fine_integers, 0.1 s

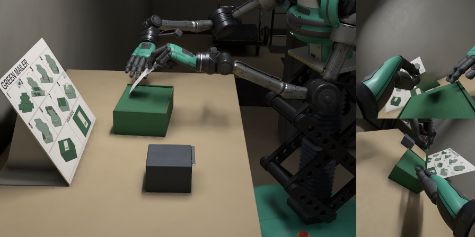R 628 -97 847, 10 21 -97, 43 87 24, 30, tips 56 104 74, 27 143 97, 4 153 102, -18 147 96, -40 123 85. L 653 78 953, 78 -31 -55, -55 10 -83, 0, tips 15 -41 124, 24 -51 125, 6 -53 124, -10 -43 56, -22 -42 51. Base. Camera 1050 1615 1446, -28 -88 -39, -96 29 2
62793,-9688,84732,7027,29854,3571,2962,5580,10356,7426,2731,14337,9719,400,15299,10186,-1807,14676,9562,-4000,12275,8520,65322,7767,95296,-14656,19092,-11073,0,1512,-4075,12352,2376,-5128,12509,595,-5293,12429,-978,-4252,5583,-2180,-4167,5090,0,0,0

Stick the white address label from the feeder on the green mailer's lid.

62801,-9731,84714,7037,29849,3576,2961,5578,10357,7428,2725,14301,9710,395,15300,10183,-1805,14698,9563,-4085,12300,8465,65325,7794,95278,-14660,19088,-11074,0,1612,-4901,12038,2231,-4589,12298,560,-4829,12203,-988,-4272,5556,-2107,-4083,5177,15,14,0
